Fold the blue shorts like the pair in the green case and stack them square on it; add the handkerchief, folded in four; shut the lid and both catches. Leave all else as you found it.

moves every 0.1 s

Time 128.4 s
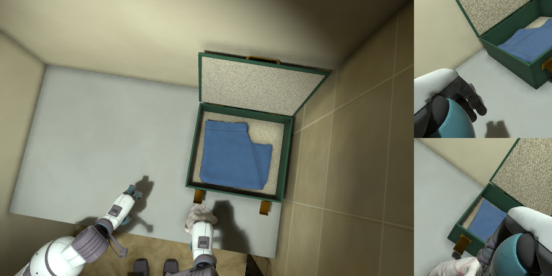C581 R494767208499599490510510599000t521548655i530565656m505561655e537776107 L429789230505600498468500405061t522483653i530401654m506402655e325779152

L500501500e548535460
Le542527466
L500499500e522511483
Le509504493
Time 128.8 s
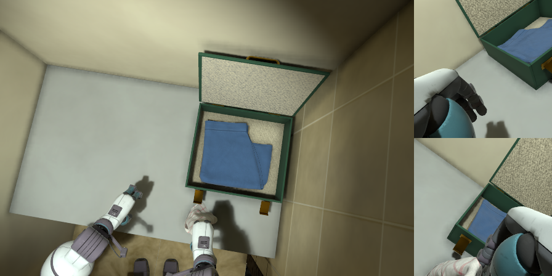C581 R494766208499599490510510599000t521548655i530565656m505561655e538776107 L429789230506600498468500405061t522483653i530401654m506402655e342789139

hold
hold
hold
hold
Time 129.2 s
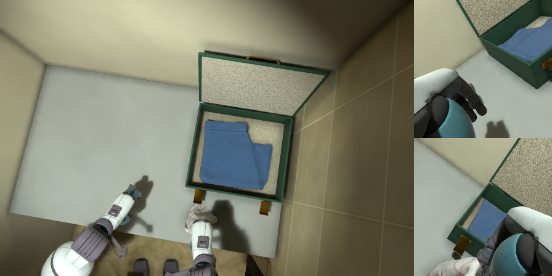C581 R494766209499599490510510599000t521548655i530565656m505561655e537776107 L429789230505600498468500405061t522483653i530401654m506402655e342789139

hold
hold
R500500500
hold
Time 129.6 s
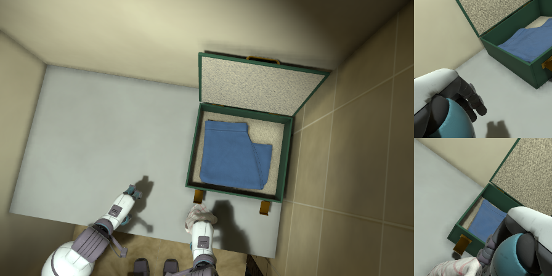C581 R494766208499599490510510599000t521548655i530565656m505561655e538776107 L429789230505600498468500405061t522483653i530401654m506402655e342789139

hold
hold
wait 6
R494500501 L495500501
R487500502 L489500502
